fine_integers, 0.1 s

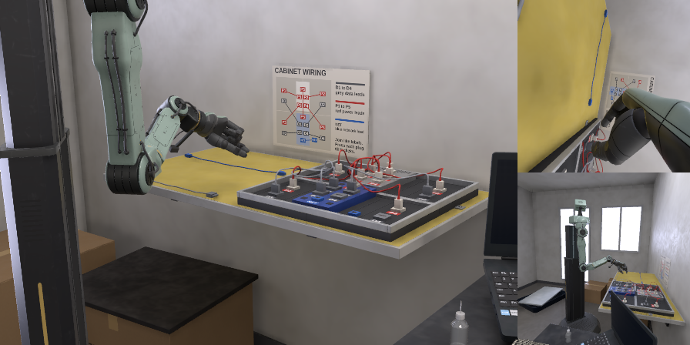R 405 395 124, 80 -21 -56, 26 97 2, 20, tips 20 29 149, 20 83 150, 8 52 89, -13 49 80. Base. Camera 161 -1481 531, 15 96 -24, 99 -16 -2
40501,39473,12423,2962,21443,-1300,1982,1960,2889,14899,2018,8342,14988,811,5219,8913,-1329,4861,7952,0,0,0

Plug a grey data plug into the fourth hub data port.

37326,39590,11499,4657,21284,-2203,1957,1964,2891,14901,1999,8331,14976,806,5232,8937,-1327,4876,7981,-29,0,0
